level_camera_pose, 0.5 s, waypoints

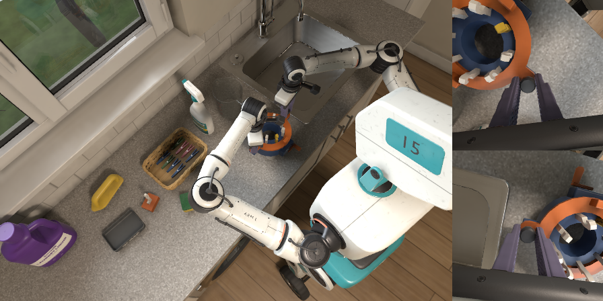R 150 1102 666, 0 100 0, -60 0 -80, 25. L 18 1101 522, 0 100 0, 9 0 -100, 25. Base. Camera 1211, -7 91 42, 100 8 0
R537775417500600500440500420025 L505775380500600500509500400025 B500500500

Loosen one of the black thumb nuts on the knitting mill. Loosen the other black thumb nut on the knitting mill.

R537775417500600500544500410000 L504775380500600500592500460000
